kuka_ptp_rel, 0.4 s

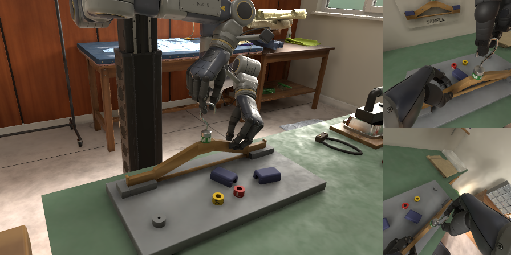R joints 1 99 -98 83 81 -116 149, 460 -43 202, 0 0 -100, 32 -95 1, 8, tips 12 30 125, 16 62 126, 6 44 74, -10 40 66, -22 39 59. L joints -20 5 10 111 18 -73 20, 459 42 83, 0 -51 -86, -100 1 -1, 8, tips 15 -36 124, 23 -59 125, 6 -58 124, -10 -43 56, -22 -42 51. Torso joints 581. Base. Camera 1013 -424 455, -78 47 -42, 51 86 3

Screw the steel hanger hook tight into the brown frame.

R: PTP_REL {A1 0.95, A2 4.11, A3 -4.14, A4 4.15, A5 1.22, A6 6.06, A7 -5.30}
R: GRIP(20.4)
R: SET_thumb({thumb_x 3.2, thumb_y -11.9, thumb_z -0.7})
R: SET_index({index_x -1.8, index_y 14.1, index_z -0.2})
L: PTP_REL {A1 -0.02, A2 -0.08, A3 -0.01, A4 0.00, A5 -0.01, A6 0.10, A7 0.00}
L: GRIP(0.0)
L: SET_thumb({thumb_x -0.9, thumb_y 27.1, thumb_z 14.5})
L: SET_index({index_x 1.8, index_y -11.7, index_z 4.3})
L: SET_middle({middle_x 0.6, middle_y -17.3, middle_z 10.7})
